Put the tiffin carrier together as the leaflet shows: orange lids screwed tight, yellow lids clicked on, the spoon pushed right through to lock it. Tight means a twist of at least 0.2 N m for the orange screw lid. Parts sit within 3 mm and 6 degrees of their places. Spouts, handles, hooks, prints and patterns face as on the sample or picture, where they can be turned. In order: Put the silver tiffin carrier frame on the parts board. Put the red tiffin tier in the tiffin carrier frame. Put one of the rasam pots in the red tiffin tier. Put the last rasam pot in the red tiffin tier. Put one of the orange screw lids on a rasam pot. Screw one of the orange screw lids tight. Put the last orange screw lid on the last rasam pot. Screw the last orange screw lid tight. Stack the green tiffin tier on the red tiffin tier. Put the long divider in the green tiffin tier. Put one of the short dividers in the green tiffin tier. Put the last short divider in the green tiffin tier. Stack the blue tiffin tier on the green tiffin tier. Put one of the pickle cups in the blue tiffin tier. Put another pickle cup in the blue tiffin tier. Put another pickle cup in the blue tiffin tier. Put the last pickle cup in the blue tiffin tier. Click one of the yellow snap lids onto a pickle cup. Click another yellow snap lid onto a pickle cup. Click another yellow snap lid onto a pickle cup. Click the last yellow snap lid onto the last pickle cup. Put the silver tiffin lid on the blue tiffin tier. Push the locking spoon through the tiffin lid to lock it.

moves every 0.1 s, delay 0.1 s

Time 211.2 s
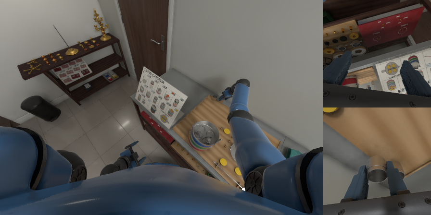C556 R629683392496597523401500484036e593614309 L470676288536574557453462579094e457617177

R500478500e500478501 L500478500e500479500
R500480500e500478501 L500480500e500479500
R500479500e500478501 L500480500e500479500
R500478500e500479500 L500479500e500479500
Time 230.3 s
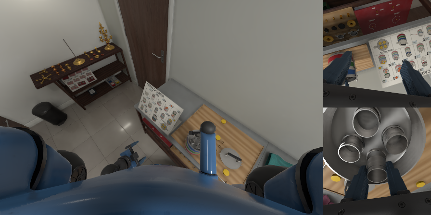C556 R578697310524597502490500600036e556653231 L470678288536574557453462579094e457618177

R500509500
R500507500
R500506500
R500504500
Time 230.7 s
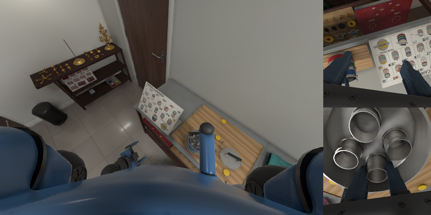C556 R578700310523597502490500600036e556653230 L470678288536574557453462579094e457618177

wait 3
R500500500500500500510
R500500500500500500508
hold
hold
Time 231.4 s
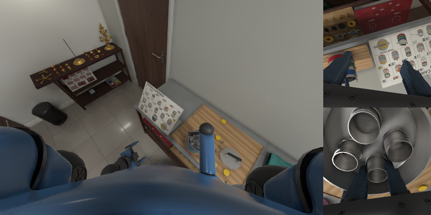C556 R578701311523597502490500600036e556653230 L470678288536574557453462579094e457618177

hold
hold
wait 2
R500488500
R501476500500501500513
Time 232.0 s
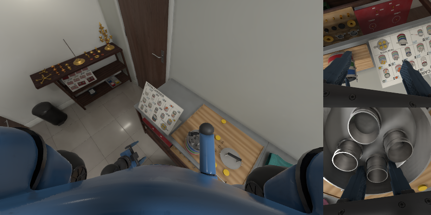C556 R578701310523597502490500600044e556653230 L470678288536574557453462579094e457618177

R510471503500505502500
R521473507500509503500
R530487509500513504500
R535503511500515506500
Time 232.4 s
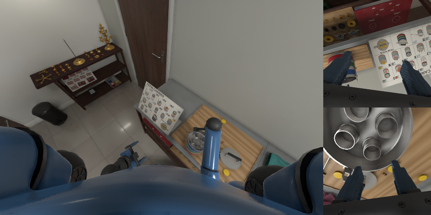C556 R585689313520598501500499600057e556653236 L470678288536574557453462579094e457618177

R537513512500516506500
R537518512500516505500
R536523512501515505500
R536527512502515505500
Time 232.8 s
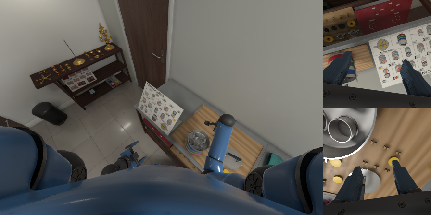C556 R599695317512599497522501598057e560654248 L470678288536574557453462579094e457618177

R534530511502515504500
R532532511502514504500
R529534511503512503500
R526534509503511502500
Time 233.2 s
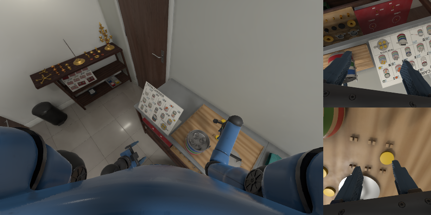C556 R616710323502600498546501589057e568652258 L470678288536574557453462579094e457618177

R517529506502507502500
R508521503501503501500
R502511501
hold
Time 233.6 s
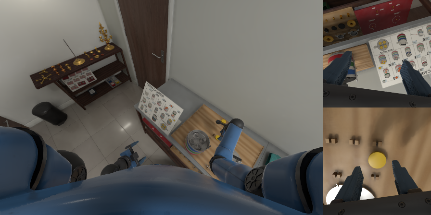C556 R623721325499600500553501585057e574650264 L470678288536574557453462579094e456618177

R499500500
hold
hold
hold
R500509500
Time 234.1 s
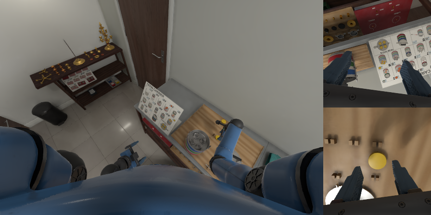C556 R623722325500600500553500585057e574650264 L470678288536574557453462579094e457618177

R500518501500501500500
R500519501
R500517501
R500515500
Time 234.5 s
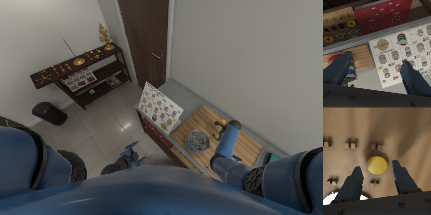C556 R623728326500600500554500584057e575649265 L470678288536574557453462579094e457618177

R500511500
R500505500
hold
hold
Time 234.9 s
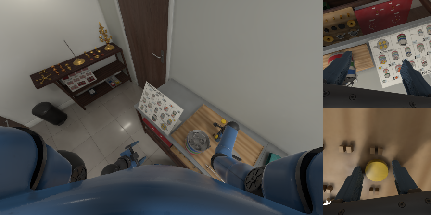C556 R623733326500600500554500584057e576649266 L470678288536574557453462579094e457618177

R500500499500500500460
R500500499500500500460
R500500500500500500460
hold
R500500500500500500460
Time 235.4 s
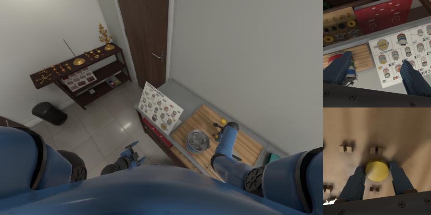C556 R623733325500600500554500584043e576649266 L470678288536574557453462579094e457618177

R500500500500500500490
R500500500500500500490
R500500500500500500490
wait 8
R500488500
R499474500
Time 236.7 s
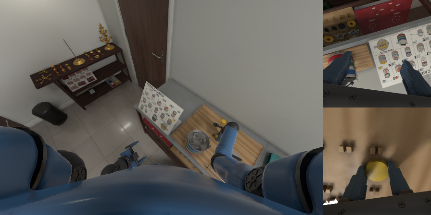C556 R623732325500600500554500584042e576649266 L470678288536574557453462579094e457618177

R497462499500499500500
R495455498500497500500
R489452496499495500500
R481452494499492500500
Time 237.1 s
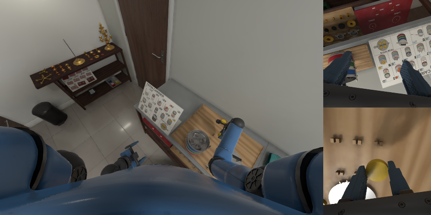C556 R622717325500600501552499585042e572650262 L470678288536574557453462579094e457618177

R472457491500488501500
R465464489500485501500
R460470487499483500500
R457476486499482500500
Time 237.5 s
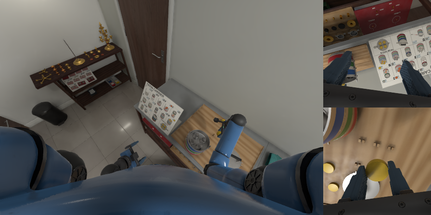C556 R608696321501600501534499594042e566652256 L470678288536574557453462579094e457618177

R456484486499482501500
R457491486500482501500
R458497486500482501500
R461503487499483501500
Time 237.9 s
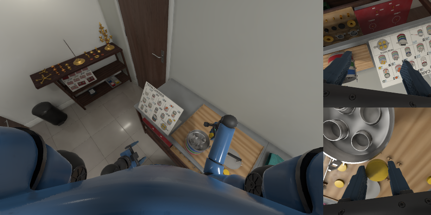C556 R592690315501600500511499599042e559654245 L470678288536574557453462579094e457618177

R471511491500487501500
R483515494500492501500
R493510497
R498504500
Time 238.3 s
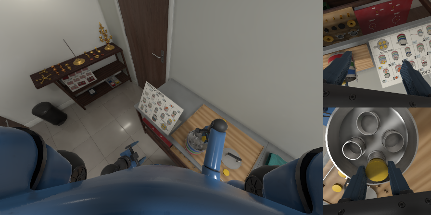C556 R579694311500600500491500600042e555654237 L470678288536574557453462579094e457618177

hold
hold
hold
R500502500
R500504500
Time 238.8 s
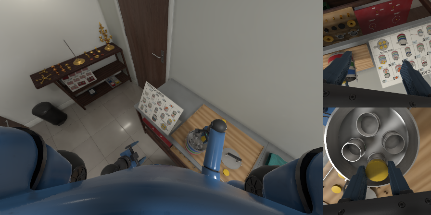C556 R578695310499600500490500600042e555653236 L470678288536574557453462579094e457618177

R500505500
R500505500
R500505500
R500505500
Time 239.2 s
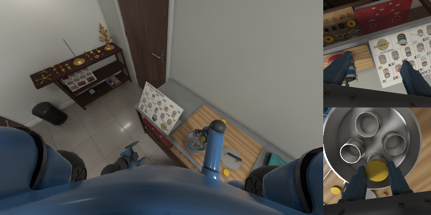C556 R578697311499600500490500600042e555653236 L470678288536574557453462579094e457618177

hold
R500501500
hold
hold
R500505499
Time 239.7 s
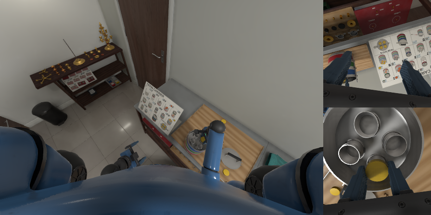C556 R578698311500600500490500600042e555653236 L470678288536574557453462579094e457618177

R500508498499499500500
R500512498
R500514498498500501500
R499514498
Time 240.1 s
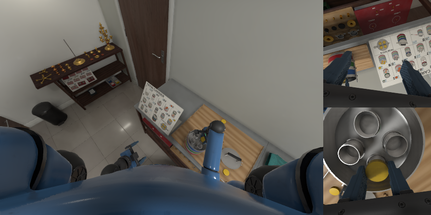C556 R579699311500600500490500599042e555653236 L470678288536574557453462579094e457618177

hold
R500511498
hold
R500509498499500500510
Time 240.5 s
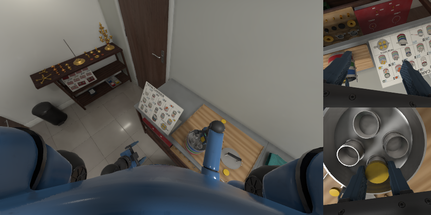C556 R578700311499600499490501600042e555653236 L470678288536574557453462579094e457618177

R500505499500500500508
R500501500
R501500500500500500500
hold
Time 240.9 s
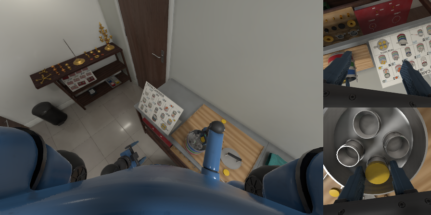C556 R578700310500600500490500600050e555653235 L470677288536574557453462579094e457618177

hold
hold
hold
R501486501
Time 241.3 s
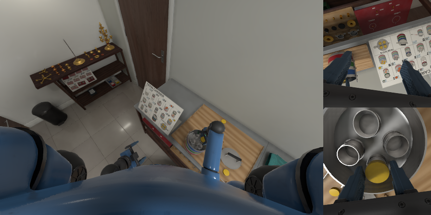C556 R578700311500600500490500600050e555653235 L470677288536574557453462579094e457618177

R505473505500499499508
R519475515500497498500
R533484525500495497500
R541496531501493496500
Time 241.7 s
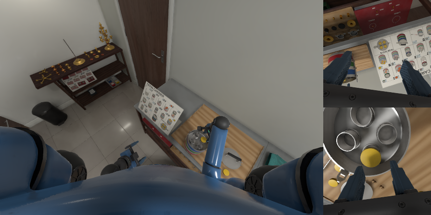C556 R584691315502600500487500599050e557654241 L470677288536574557453462579094e457618177

R543505533501493496500
R543509533501493496500
R543510532501493495500
R543510532501493495500
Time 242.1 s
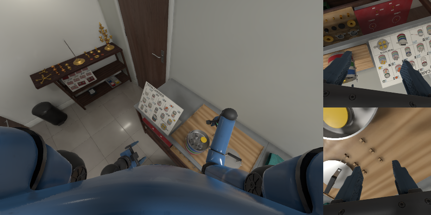C556 R603693329507600502476500597058e564653256 L470677288536574557453462579094e457618177

R543510533502493495500
R542510533502493495500
R543510533502493495500
R543510534502493495500
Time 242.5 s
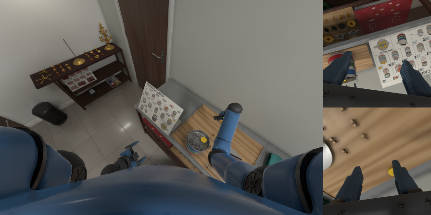C556 R622697344514599505466500594058e573648271 L470677288536574557453462579094e457618177

R542510533502494496500
R540510532502494496500
R537509529502494496500
R527506522502495497500
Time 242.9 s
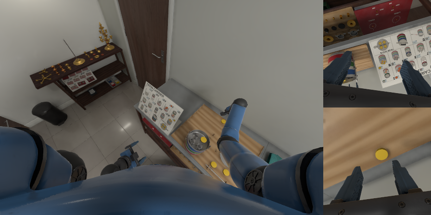C556 R640702359519598508457501590058e584639285 L470678288536574557453462579094e457618177

R517504514502497498500
R508502507
hold
hold
